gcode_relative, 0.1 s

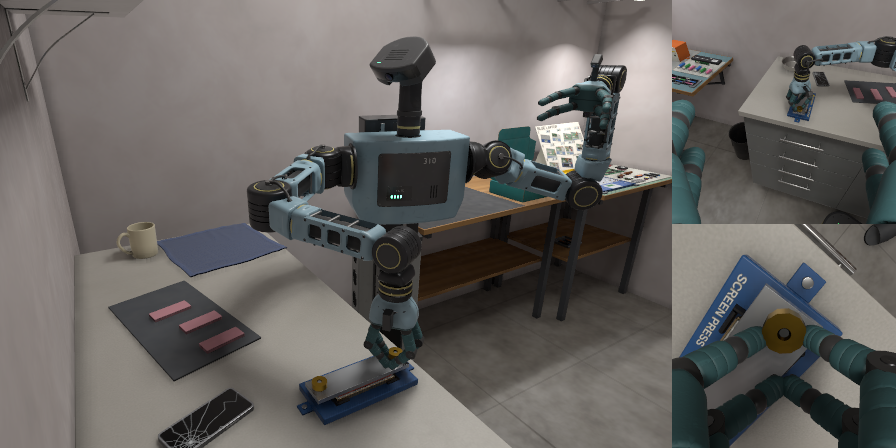R 535 -176 921, 1 0 -100, 53 85 1, 19, tips 18 -17 130, 19 18 131, -19 5 126, -19 -6 126. L 291 300 1330, 55 -78 -30, -81 -58 4, 112, tips 19 66 131, 19 -66 131, -19 -66 131, -19 66 131. Base. Camera 1184 -394 1440, -92 16 -35, 17 98 -1

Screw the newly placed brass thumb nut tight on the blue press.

T1 G91 G1 X0.0 Y0.0 Z0.0 A0.0 B0.0 C0.0 S4.0
